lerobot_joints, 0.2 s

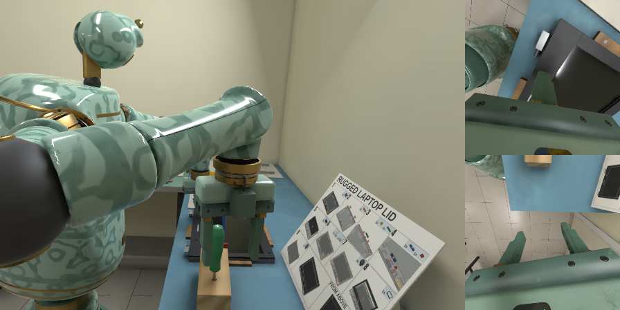R joints 129 82 -106 128 -121 122 -93, 360 -362 235, 1 0 -100, 99 13 1, 66. L joints 77 63 -88 128 -140 99 134, 375 257 47, 0 0 -100, 99 14 0, 0. Torso joints 289. Base. Camera 258 -793 488, 21 96 -21, 98 -20 7
{"right_j1.pos": 129.5, "right_j2.pos": 82.5, "right_j3.pos": -105.9, "right_j4.pos": 128.5, "right_j5.pos": -120.5, "right_j6.pos": 121.9, "right_j7.pos": -93.0, "right_grip.pos": 60, "left_j1.pos": 77.0, "left_j2.pos": 62.7, "left_j3.pos": -88.1, "left_j4.pos": 128.0, "left_j5.pos": -139.9, "left_j6.pos": 99.1, "left_j7.pos": 134.0, "left_grip.pos": 0, "t1.pos": 288.7, "forward.pos": 0.0, "left.pos": 0.0, "turn_left.pos": 0.0}

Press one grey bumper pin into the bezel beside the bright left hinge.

{"right_j1.pos": 129.4, "right_j2.pos": 82.3, "right_j3.pos": -105.9, "right_j4.pos": 128.3, "right_j5.pos": -120.5, "right_j6.pos": 121.8, "right_j7.pos": -92.9, "right_grip.pos": 60, "left_j1.pos": 75.6, "left_j2.pos": 62.3, "left_j3.pos": -88.5, "left_j4.pos": 127.2, "left_j5.pos": -140.7, "left_j6.pos": 97.8, "left_j7.pos": 134.4, "left_grip.pos": 0, "t1.pos": 288.6, "forward.pos": 0.0, "left.pos": -0.1, "turn_left.pos": 0.0}
